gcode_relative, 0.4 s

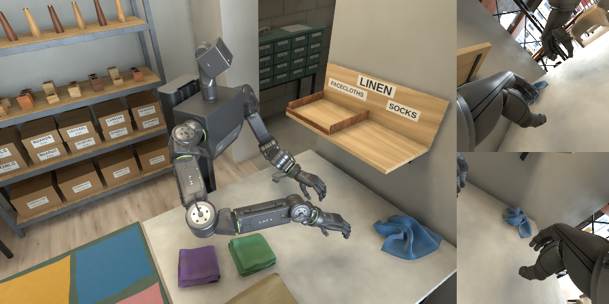R 631 -134 113, 23 15 -96, 81 51 28, 41, tips 13 13 105, 18 66 105, 4 66 105, -11 66 102, -23 68 92. L 520 -9 112, 46 -4 -89, -88 9 -46, 38, tips 12 -14 105, 18 -65 105, 3 -65 105, -11 -66 102, -23 -67 92. Base. Camera 701 -800 907, -48 66 -58, 84 54 -8

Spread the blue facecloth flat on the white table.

T1 G91 G1 X0.0 Y0.0 Z0.0 A0.0 B0.0 C0.0 S41.1
T2 G91 G1 X0.5 Y0.0 Z0.1 A0.0 B0.0 C0.0 S37.8
M100 (base) 69.8 -11.8 5.2
